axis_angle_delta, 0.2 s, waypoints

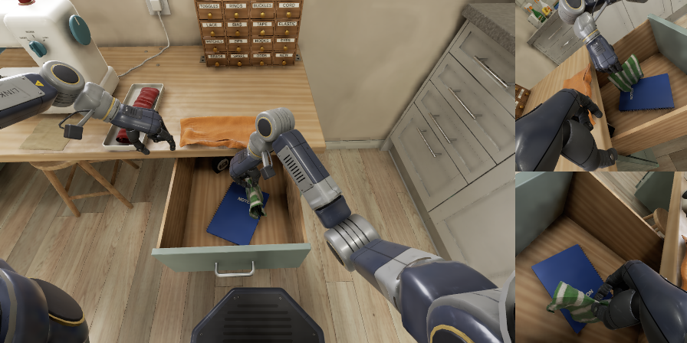R 465 22 161, 0 -25 -97, -1 97 -25, 0, tips 16 39 123, 18 54 124, 6 45 63, -10 43 56, -22 42 51. L 510 270 270, 1 -5 -100, -16 99 -5, 35, tips 15 -12 124, 15 -82 125, 7 -44 74, -10 -40 66, -21 -39 59. Base. Head 0 55. Camera 106 2 744, 57 0 -82, 0 -100 0

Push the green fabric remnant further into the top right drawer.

right position: 0.0 0.6 0.0; rotation: 0.62 -0.34 0.71 0.1; thumb: 0.2 1.6 -0.6; index: 0.1 -1.6 -0.7; middle: 0.0 -0.1 0.1; ring: -0.1 -0.1 0.0; little: 0.1 -0.1 0.1
left position: 0.0 0.0 0.0; gripper: 3.5; thumb: 0.0 0.0 0.0; index: 0.0 0.0 0.0; middle: 0.0 0.0 -0.1; ring: 0.0 0.0 0.0; little: -0.1 0.0 -0.1
